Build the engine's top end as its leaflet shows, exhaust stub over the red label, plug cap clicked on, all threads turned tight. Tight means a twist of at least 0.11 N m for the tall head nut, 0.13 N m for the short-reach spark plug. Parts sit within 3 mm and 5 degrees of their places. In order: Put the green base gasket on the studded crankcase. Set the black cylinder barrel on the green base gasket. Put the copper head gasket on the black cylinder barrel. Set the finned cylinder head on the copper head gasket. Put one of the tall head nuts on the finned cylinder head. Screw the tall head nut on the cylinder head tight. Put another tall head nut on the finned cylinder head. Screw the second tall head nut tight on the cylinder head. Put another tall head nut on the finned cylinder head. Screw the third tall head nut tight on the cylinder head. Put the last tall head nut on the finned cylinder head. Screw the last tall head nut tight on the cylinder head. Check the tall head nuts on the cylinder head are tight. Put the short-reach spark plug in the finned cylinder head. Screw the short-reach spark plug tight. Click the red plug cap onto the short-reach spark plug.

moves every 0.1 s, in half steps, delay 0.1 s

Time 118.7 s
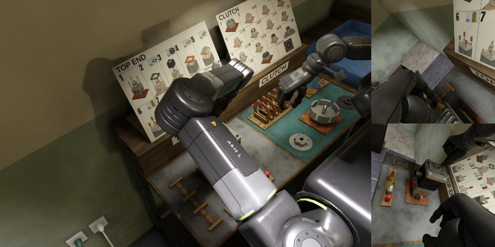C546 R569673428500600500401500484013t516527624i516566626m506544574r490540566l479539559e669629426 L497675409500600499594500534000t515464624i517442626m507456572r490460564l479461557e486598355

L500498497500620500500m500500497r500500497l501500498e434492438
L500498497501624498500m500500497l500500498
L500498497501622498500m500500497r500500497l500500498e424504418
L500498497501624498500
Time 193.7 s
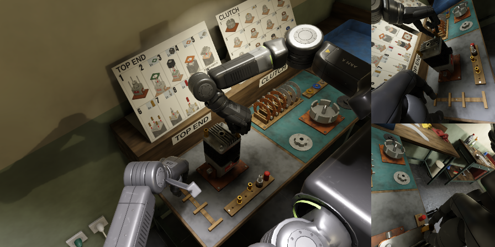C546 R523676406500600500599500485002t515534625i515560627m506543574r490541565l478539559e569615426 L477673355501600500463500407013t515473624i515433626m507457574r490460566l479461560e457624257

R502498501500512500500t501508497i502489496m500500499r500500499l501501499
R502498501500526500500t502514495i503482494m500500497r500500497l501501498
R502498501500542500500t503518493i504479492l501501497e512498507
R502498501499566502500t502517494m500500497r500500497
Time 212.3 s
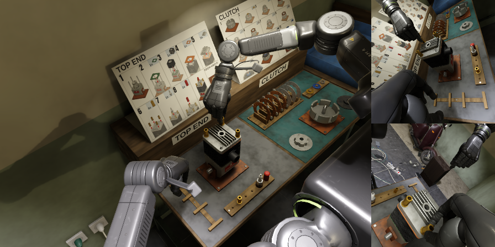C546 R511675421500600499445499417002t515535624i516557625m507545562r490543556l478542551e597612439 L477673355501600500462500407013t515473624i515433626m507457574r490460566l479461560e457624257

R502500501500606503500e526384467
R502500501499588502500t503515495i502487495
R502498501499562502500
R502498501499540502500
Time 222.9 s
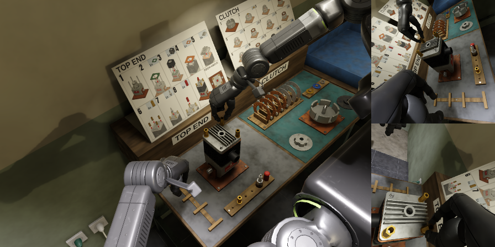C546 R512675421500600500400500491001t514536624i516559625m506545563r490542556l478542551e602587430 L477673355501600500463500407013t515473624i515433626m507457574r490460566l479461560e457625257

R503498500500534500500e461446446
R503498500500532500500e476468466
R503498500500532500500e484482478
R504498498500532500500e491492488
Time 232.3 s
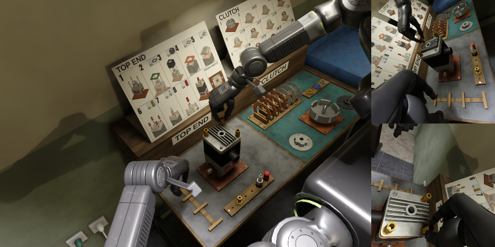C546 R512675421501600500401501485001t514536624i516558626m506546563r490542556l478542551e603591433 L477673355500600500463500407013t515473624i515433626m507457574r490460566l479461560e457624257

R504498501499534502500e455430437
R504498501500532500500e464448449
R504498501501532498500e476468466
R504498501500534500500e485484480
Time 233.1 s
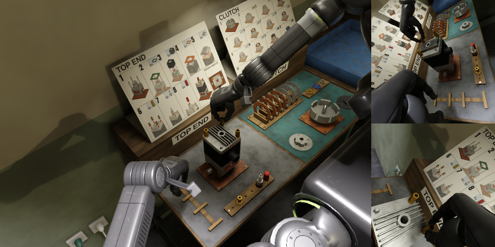C546 R512675421501600500406501535001t515536624i516558626m506546563r490543556l478542551e595576421 L477673355501600500462500407013t515473624i515433626m507457574r490460566l479461560e457624257

R501498498502614501500e452546513
R501498498500622500500e433554508
R500498497500626500500e423578511
R501498498500626500500e419574500
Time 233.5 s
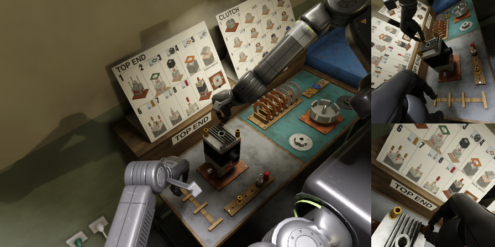C546 R512675421500600500454500589001t515536624i516558626m506546563r490543556l478542551e588585425 L477673355500600500462500407013t515473624i515433626m507457574r490460566l479461560e457625257

R501498498500626500500
R501498498500626500500
R501498498500628500500
R500498500500616500500
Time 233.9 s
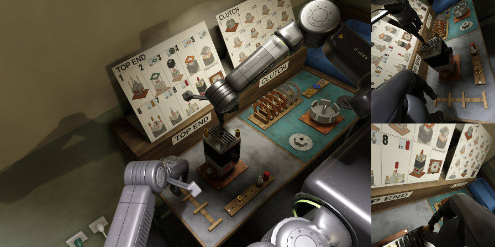C546 R512675421500600500533500594001t514536624i516558626m506546563r490543556l478542551e573596423 L477673355500600500463500407013t515473624i515433626m507457574r490460566l479461560e457624257

R500498500499596502500e454552484
R500498500497568500500e474552497
R503498500497538500500
hold
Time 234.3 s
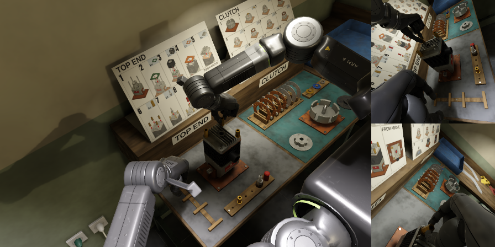C546 R512675421500600500579500561001t514536624i516558626m506546563r490543556l478542551e565605419 L477673355500600500462500407013t515473624i515433626m507457574r490460566l479461560e457624257

hold
hold
R500498500500496500500t502511497i502490497
R500498500500492500500t500502500i500498500
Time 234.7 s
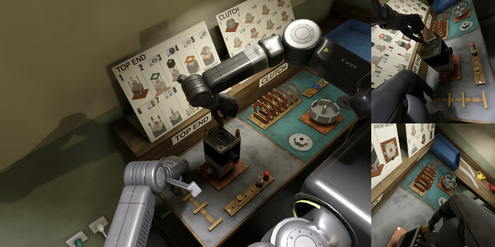C546 R512675421500600500581500559001t515536624i516558626m506546563r490543556l478542551e564607420 L477673355500600500462500407013t515473624i515433626m507457574r490460566l479461560e457624257

R500498500499480502500t500499500i500501500e504478495
R503498500499462502500t500498500
R504498501499428502500t500497500i500501499e529456508
R504498501500396500500t500497500i500501499e549470528
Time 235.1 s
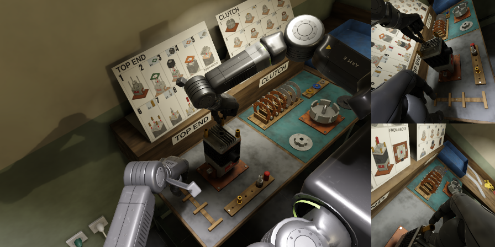C546 R511675421500600500569500572004t514534624i515561626m506546563r490543556l478542551e565604419 L477673355501600500463500407013t515473624i515433626m507457574r490460566l479461560e457624257

R503496500500376500500t500496500i499504499m500499503r500499502l500499502
R503498500500372500500t501497500m500500504r500499504l501498503
R503496500499370502500i500502500m500499507r500497505l501498506e591480546
R503498500499370502500m500500504r500499506l500500504
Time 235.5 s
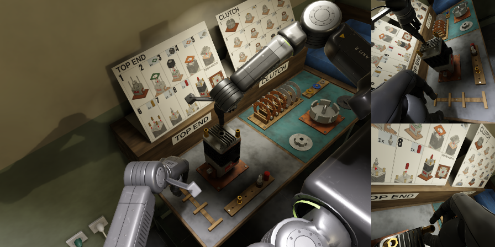C546 R511675421500600500498500600010t515530624i515565625m506545566r490541559l478540553e577599426 L477673355501600500462500407013t515473624i515433626m507457574r490460566l479461560e457624257

R503498500500372500500t500499500m500498505r500500504l500500503e604498546
R503498500500376500500m500499504r500501503l500500502
R503498500500384500500r500500502e591514533
R502498501499394502500m500500502r500500502l500500501
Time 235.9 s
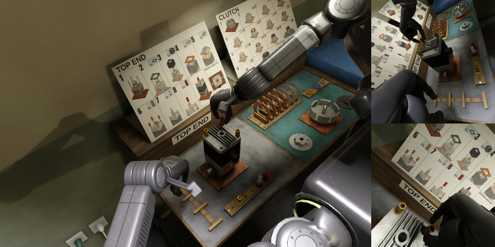C546 R511675421501600500425501566010t515529624i515565625m506543572r490541564l478540558e595598434 L477673355501600500462500407013t515473624i515433626m507457574r490460566l479461560e457624257

R502500501499404502500l500500501e556514516
R500498503499416502500r500500501
R502498504499424502500
R502498501499426502500m500501501l501499501e520560520
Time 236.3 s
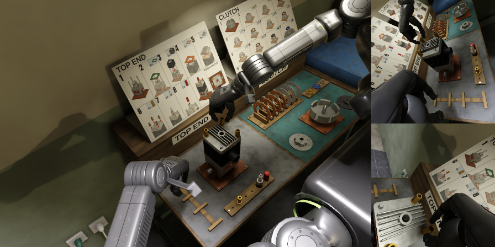C546 R511675421501600500401501511010t515529624i515565625m506543574r490541566l478540559e607601438 L477673355501600500463500407013t515473624i515433626m507457574r490460566l479461560e457625257

R503498502499424502500
R504500501500420500500
R503500502500418500500
R501500498500408500500
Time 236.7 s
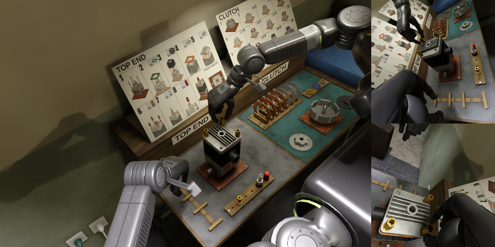C546 R511675421501600500407501463010t515529624i515565625m506544574r490541566l479539560e609613441 L477673355500600500463500407013t515473624i515433626m507457574r490460566l479461560e457624257

R501498498500396500500
R502498497500384500500e418544484
R502498497500378500500
R501498498500372500500e381514460
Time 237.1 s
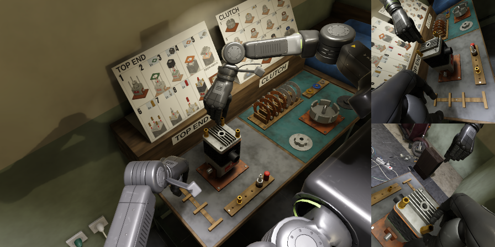C546 R511675421501600500451500413010t515529624i515565625m506544574r490541566l479539560e599624441 L477673355500600500463500407013t515473624i515433626m507457574r490460566l479461560e457624257

R503500500500370500500
R504498498502370501500e378496438
R504498498503368500500
R506498499503372500500e406470432
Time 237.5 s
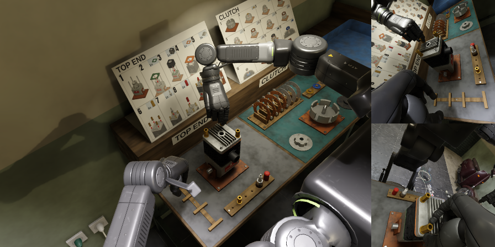C546 R511675420499600499532500405010t515529624i515565625m506544574r490541566l479539560e577626432 L477673355501600500462500407013t515473624i515433626m507457574r490460566l479461560e457624257

R504496501503376500500e421440433
R505496504503392500500e445434444
R505496504503432500500
R506498502
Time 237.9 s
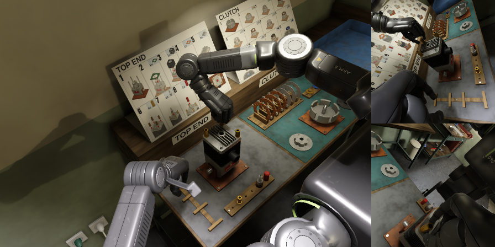C546 R511675420499600499588500452010t515529624i515565625m506544574r490541566l479539560e562618421 L477673355501600500462500407013t515473624i515433626m507457574r490460566l479461560e457624257

hold
hold
hold
hold
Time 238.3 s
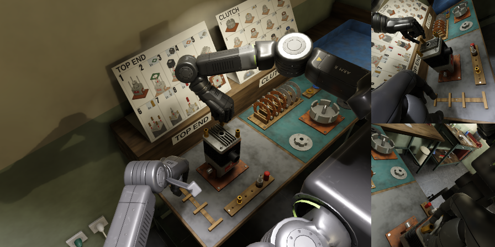C546 R511675421500600500591500458010t515529624i515565625m506544574r490541566l479539560e562616419 L477673355500600500462500407013t515473624i515433626m507457574r490460566l479461560e457624257

R502498497500488500500t500504500i500497500e492490491
R504498498500478500500t500505500i500496500
R503498500500480500500t500505500i500495500
R504498501500494500500t500505500i500495500
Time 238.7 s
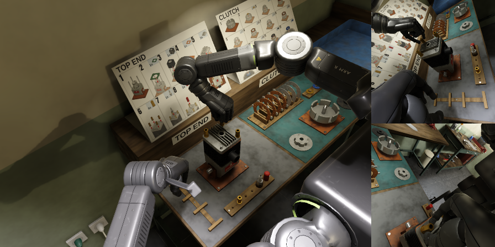C546 R511675420500600500594500466005t515533625i516562625m506544575r490541566l479539560e561615418 L477673355501600500463500407013t515473624i515433626m507457574r490460566l479461560e457624257

R504498501500508500500t500505500i500499500
R504498501500518500500t500505500
R502498501500534500500t501506498i501493498m500500499l500500499
R503500500500552500500t502512495i502486495m500500497r500500497l500500497e512526517
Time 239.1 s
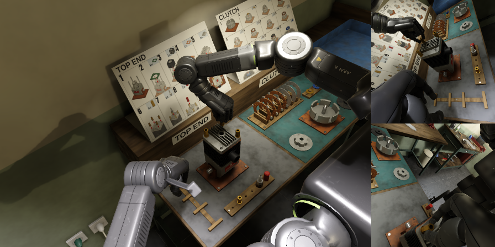C546 R511675421500600500592500461002t514536625i515561626m506544575r490541566l479539560e561615419 L477673355501600500463500407013t515473624i515433626m507457574r490460566l479461560e457624257

R503500500500580500500t503516493i504480493l501500497
R504500501500604500500i503481493m500500497r500500497
R503498502500622500500m500500497r500500497l501501497e572504557
R503498502502626501500m500500497
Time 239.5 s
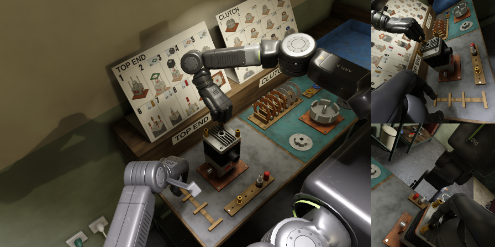C546 R511675421500600500559500419000t514536624i516559625m506544571r490540563l479539557e566620424 L477673355501600500462500407013t515473624i515433626m507457574r490460566l479461560e457624257

R502498501502626501500i503483494m500500497r500500497l500500498
R503498500500624503500m500500497r500500497l500500498e615484557
R503498500499626502500
R504498501500624503500m500500497r500501497l500501498e611458534
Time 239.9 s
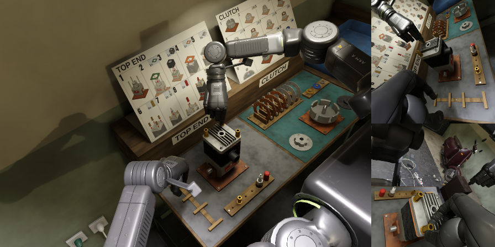C546 R511675421501600501481501402000t515536624i516558625m506544567r490540559l479540554e584618435 L477673355501600500462500407013t515473624i515433626m507457574r490460566l479461560e457625257

R503498500500622503500
R503498500500618503500t503517494m500500497l500501499e577424502
R504498498500610503500
R502498497499600502500i503485494m500501498r499501499l500501499e509378459
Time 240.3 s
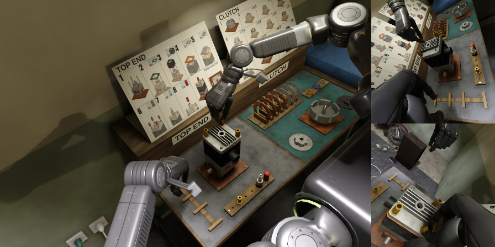C546 R511675421501600500417501444001t515535624i516558625m507544564r490541557l478541552e603609440 L477673355501600500463500407013t515473624i515433626m507457574r490460566l479461560e457624257

R502498497499586502500
R502498497499568502500
R502498497500548500500
R501498498501536498500e452428435
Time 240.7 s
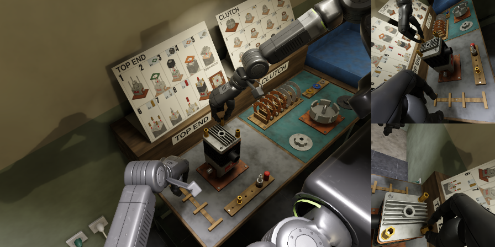C546 R511676421500600499400500493001t513536624i518557625m507545563r490542556l478542551e601586430 L477673355501600500463500407013t515473624i515433626m507457574r490460566l479461560e457625257

R503498500501532498500t507517494i501485494r500501500e464452452
R504498498500530500500e478472470
R504498498500532500500e485484480
R502498497500532500500e490494490
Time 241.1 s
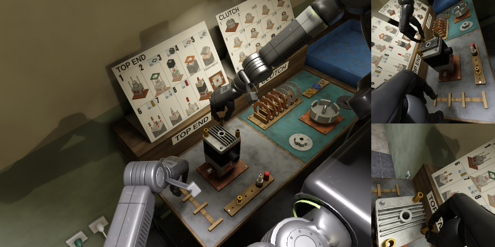C546 R512675421500600499401500513001t514536624i517558625m507545563r490543556l478542551e595576421 L477673355501600500463500407013t515473624i515433626m507457574r490460566l479461560e457625257

R502500497501542498500e500514513
R501498496501566498500e505536532
R500498497502590501500t506518494e490552538
R500498497502608501500e470566535
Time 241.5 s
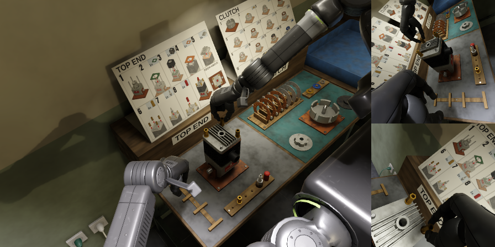C546 R512676421501600499411501545001t514536624i517558625m507545563r490543556l478542551e595578422 L477673355500600500462500407013t515473624i515433626m507457574r490460566l479461560e457624257

R500498497502618501500e441562517
R498498499500624500500e425570508
R500498497501626498500t507518494e414564493
R500498497501628498500
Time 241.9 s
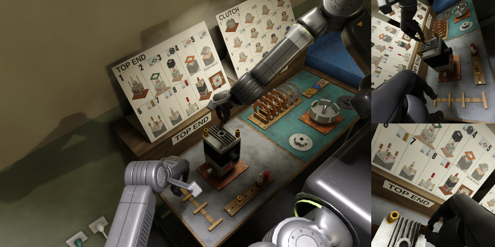C546 R512676421499600499466501594001t514535624i517558625m507545563r490543556l478542551e587589427 L477673355500600500463500407013t515473624i515433626m507457574r490460566l479461560e457625257

R498498499501626498500
R498498499500626500500
R498498499500622500500e430538463
R498498499498604499500
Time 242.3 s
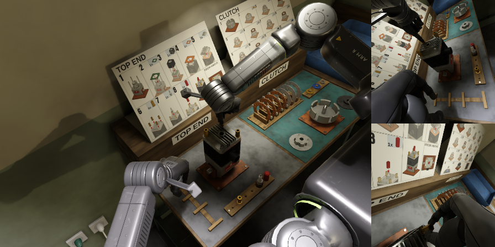C546 R512676421499600500545500589001t514536624i517558625m507545563r490543556l478542551e572598422 L477673355500600500463500407013t515473624i515433626m507457574r490460566l479461560e457624257

R498498499498580499500e464546487
R500498500498548499500
R502498501498522499500
hold
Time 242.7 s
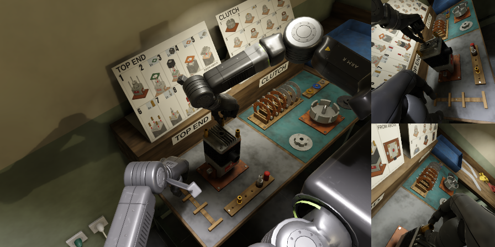C546 R512676420500600500580500560001t515537624i517559626m507545563r490543556l478542551e565605419 L477673355500600500463500407013t515473624i515433626m507457574r490460566l479461560e457625257

Rt508517494
hold
Rt504509497i501491497
R500498503500496500500t499501500i500499500
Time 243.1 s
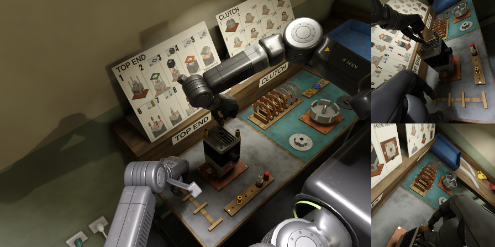C546 R512676420500600500581500559001t517536624i517559626m507545563r490543556l478542551e564606419 L477673355500600500462500407013t515473624i515433626m507457574r490460566l479461560e457624257

R500498503500488500500t498499500i500501500
R500498503500474500500t499499500i500501500
R502498501498448499500t500498500i500502500
R504498501498414499500t501498500i500502500
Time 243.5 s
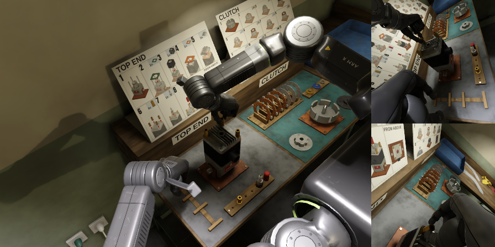C546 R511676421499600500574500567004t515535625i516561626m507545563r490543556l478542551e565605419 L477673355501600500463500407013t515473624i515433626m507457574r490460566l479461560e457624257

R506498499500386500500t500495500i499504500m500500502r500498502l500499501
R506498499500374500500i499502500m500498507r500499504l501498505e572466538
R504496501500370500500m500499504l500499504
R504496501500372500500t500499500m500499506r500499506l500499503e594480546
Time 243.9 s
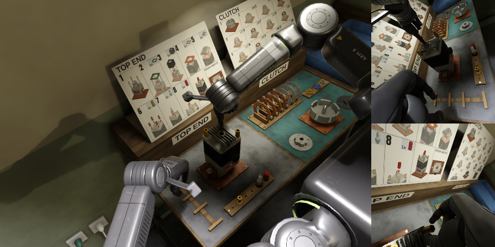C546 R511676421500600500511500599010t515530625i516565626m507544567r490541559l478540554e575600425 L477673355501600500462500407013t515473624i515433626m507457574r490460566l479461560e457624257

R503498500500372500500m500500505l500500502
R503498500500372500500m500500505r500499505e605506544
R502500501500376500500r500500502l501500502
R502498501499386502500m499500502r500500502e583514527
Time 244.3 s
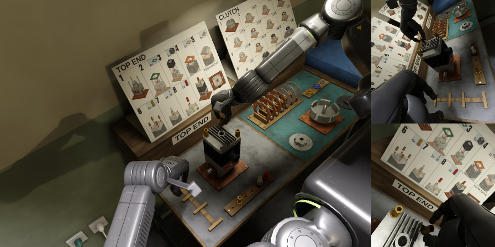C546 R512676421501600500433500574010t515529625i516564626m507544573r490540565l478540557e593598434 L477673355501600500463500407013t515473624i515433626m507457574r490460566l479461560e457624257

R502498501499398502500l500500502e562504515
R502498501499410502500m500500501l500500502
R502498501499420502500
R500498503499426502500
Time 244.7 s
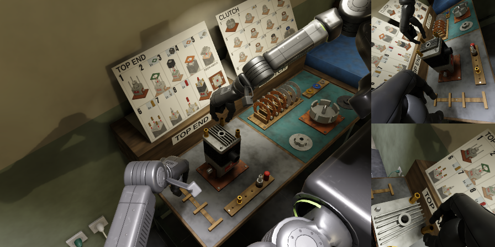C546 R512676421500600500402500519010t515529625i516564626m506544574r490540566l478540559e606600437 L477673355500600500463500407013t515473624i515433626m507457574r490460566l479461560e457624257

R500498503500426500500l501499500e516572522
R500498503500422500500e510602526
R504500501500418500500
R504498501500412500500
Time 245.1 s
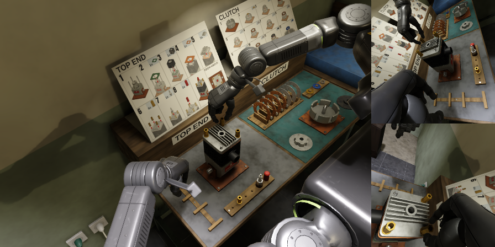C546 R511675421501600500405501470010t515529625i516564626m506544574r490540566l479539559e609611441 L477673355501600500463500407013t515473624i515433626m507457574r490460566l479461560e457625257

R501498498500402500500
R500498497500388500500
R500498497500380500500e400532475
R502498497500374500500
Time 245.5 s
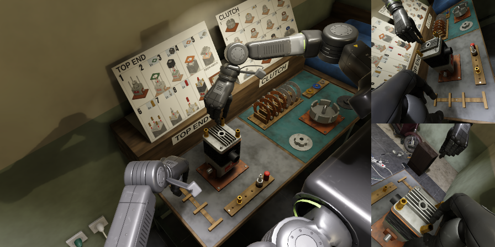C546 R511675421501600500442501418010t515529625i516564626m506544574r490540566l479539559e601624441 L477673355500600500463500407013t515473624i515433626m507457574r490460566l479461560e457624257

R502498497500372500500
R504498498500370500500e378500442
R504500498502370501500
R506498499503368500500e395476430
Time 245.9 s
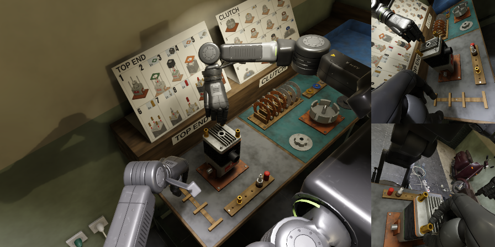C546 R511676421500600499521499402010t515529625i516564626m506544574r490540566l479539559e580627434 L477673355501600500463500407013t515473624i515433626m507457574r490460566l479461560e457624257

R504498498503368500500e409450428
R504494501504374498500e431428433
R505494504504414498500
R506496502501458498500
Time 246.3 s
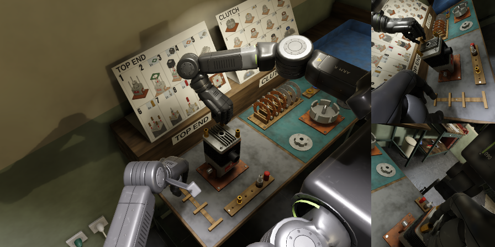C546 R511676420500600500586500449010t515529625i516564626m506544574r490540566l479539559e563620421 L477673355501600500462500407013t515473624i515433626m507457574r490460566l479461560e457625257

Re493494492
hold
hold
hold
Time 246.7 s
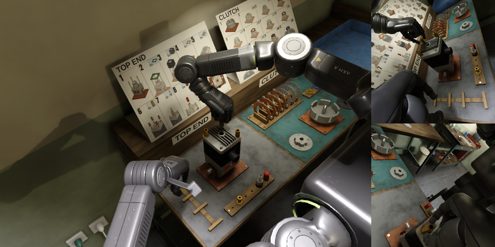C546 R511675421500600499591500458010t515529625i516564626m506544574r490540566l479539559e561616419 L477673355500600500462500407013t515473624i515433626m507457574r490460566l479461560e457624257

R503498500502494501500t500506500i500493500
R504498501502488501500
Rt500506500i500492500
R504498501500498500500t500506500i500498499
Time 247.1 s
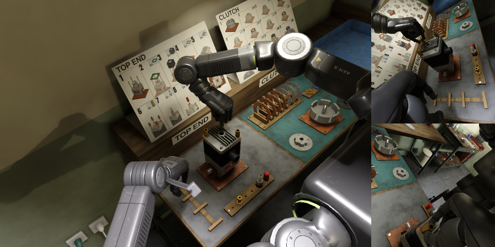C546 R511675421500600500593500462003t515534625i515561627m506544574r490540566l479539559e561616419 L477673355501600500463500407013t515473624i515433626m507457574r490460566l479461560e457624257

R502498501500508500500t500502499i501494498
R502500501500518500500t501508497i502488496m500500499r500500499
R503500500500534500500t502513495i503481494m500500497r500500497l500500498
R503498500500552500500t502517494i504478492l501500497
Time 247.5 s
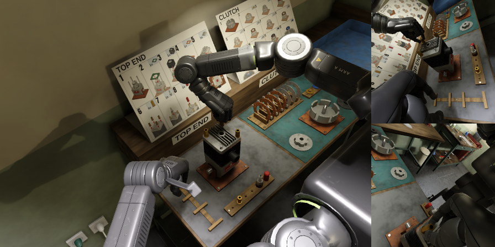C546 R511676421500600500590500456001t514536624i515560626m507544574r490540566l479539559e561616419 L477673355501600500463500407013t515473624i515433626m507457574r490460566l479461560e457624257

R502498501502580501500m500500497r500500497
R502500501502604501500m500500497r500500497l501501497
R502500501500620503500t503516494m500500497r500500497
R503498502499624502500t504516494m500500497r500500497l500500498
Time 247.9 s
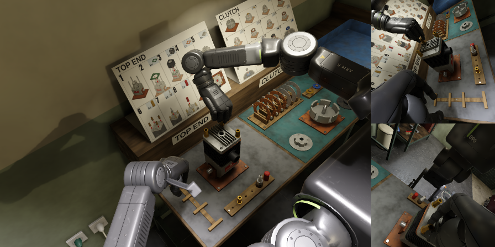C546 R511676421501600501555501417000t514536624i518558626m507544570r490540562l479539555e566619424 L477673355501600500462500407013t515473624i515433626m507457574r490460566l479461560e457624257

R503498502499624502500m500500497r500500497l500500498
R502498501499624502500e612486555
R502498501500626503500t505516494m500500497r500501498l500501498
R503498502500624503500
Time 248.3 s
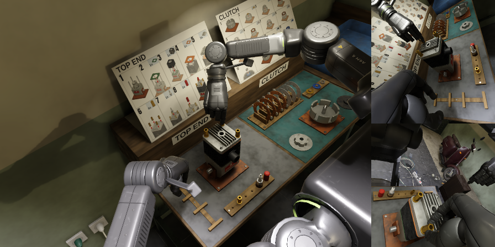C546 R511676421501600501479501402000t514536624i518558626m507544566r490540559l479540553e585619436 L477673355501600500463500407013t515473624i515433626m507457574r490460566l479461560e457624257

R503498502499622502500e599450519
R503498502499620502500t504517494m500501498r500501499l500501499
R503498500500608503500e547406486
R503498500500594503500
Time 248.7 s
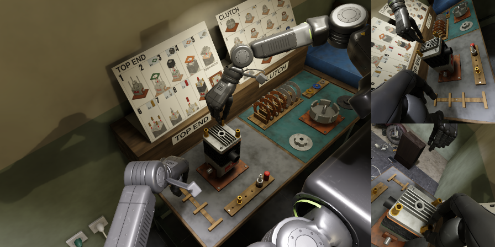C546 R511676421501600500416501445001t516535624i518557626m507545564r490541557l478541552e603610440 L477673355501600500463500407013t515473624i515433626m507457574r490460566l479461560e457624257

R504498498500582503500i501482493r499501499l500501499e482372445
R503498500499566502500
R501498498500550500500
R502498501500540500500r500502499e449418429
